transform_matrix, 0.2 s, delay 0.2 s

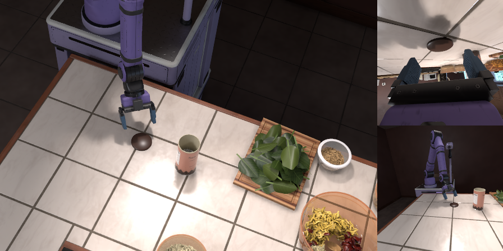R 664 272 63, 46 37 -81, -62 79 0, 94. Camera 1658 693 1622, -55 -13 -82, -36 93 9
matrix: -0.636 -0.619 0.461 0.664 -0.499 0.785 0.366 0.272 -0.588 0.003 -0.809 0.063; gripper: 0.094

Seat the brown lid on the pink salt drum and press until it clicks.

matrix: -0.636 -0.618 0.462 0.669 -0.497 0.786 0.367 0.276 -0.590 0.003 -0.807 0.053
